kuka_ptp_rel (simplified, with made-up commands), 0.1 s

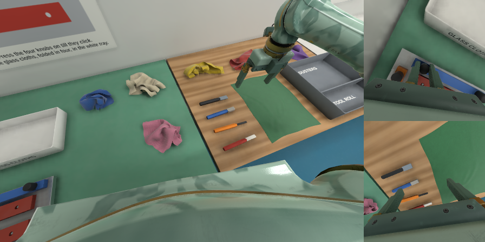R joints 80 66 -64 112 128 -124 87, 457 -340 942, 0 0 -100, 0 -100 0, 110. L joints 59 126 -97 110 107 -27 12, 207 646 849, 32 15 -94, 43 -90 0, 23. Torso joints 267. Base. Head -10 62. Camera 159 -11 1282, 46 -8 -88, -17 -99 0

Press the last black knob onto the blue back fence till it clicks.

R: PTP_REL {A1 0.06, A2 -0.06, A3 -0.04, A4 0.01, A5 0.04, A6 -0.06, A7 0.10}
L: PTP_REL {A1 0.01, A2 -0.39, A3 -0.36, A4 -0.27, A5 -0.27, A6 0.40, A7 0.00}
L: GRIP(0.3)
